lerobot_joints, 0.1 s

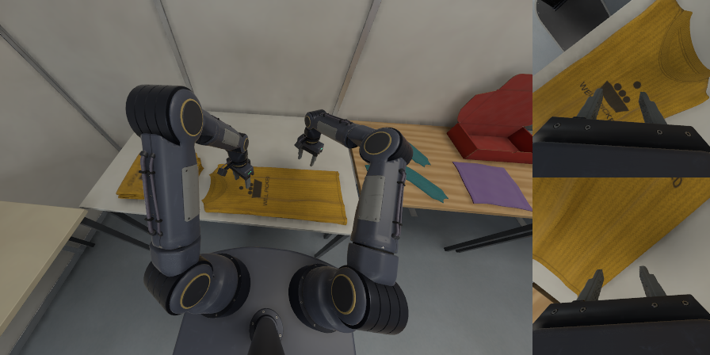R joints 2 67 21 56 -41 73 -117, 613 -131 121, -9 -1 -100, 60 80 -6, 60. L joints -23 45 -22 102 -7 43 -25, 454 154 132, -8 0 -100, 60 80 -5, 60. Torso joints 591. Base. Head 6 56. Camera 45 7 792, 55 6 -83, 10 -100 0
{"right_j1.pos": 2.3, "right_j2.pos": 67.0, "right_j3.pos": 20.8, "right_j4.pos": 55.9, "right_j5.pos": -41.0, "right_j6.pos": 72.6, "right_j7.pos": -117.1, "right_grip.pos": 54, "left_j1.pos": -22.9, "left_j2.pos": 44.6, "left_j3.pos": -21.6, "left_j4.pos": 101.6, "left_j5.pos": -6.6, "left_j6.pos": 43.0, "left_j7.pos": -24.6, "left_grip.pos": 55, "t1.pos": 591.0, "forward.pos": 0.0, "left.pos": 0.0, "turn_left.pos": 0.0, "pan.pos": 5.7, "tilt.pos": 56.1}

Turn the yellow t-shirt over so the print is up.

{"right_j1.pos": 1.5, "right_j2.pos": 68.9, "right_j3.pos": 23.6, "right_j4.pos": 57.2, "right_j5.pos": -44.3, "right_j6.pos": 70.6, "right_j7.pos": -121.3, "right_grip.pos": 54, "left_j1.pos": -29.0, "left_j2.pos": 46.5, "left_j3.pos": -23.5, "left_j4.pos": 105.5, "left_j5.pos": -3.5, "left_j6.pos": 38.2, "left_j7.pos": -13.5, "left_grip.pos": 55, "t1.pos": 594.0, "forward.pos": 0.0, "left.pos": 0.0, "turn_left.pos": 0.0, "pan.pos": 5.7, "tilt.pos": 56.1}
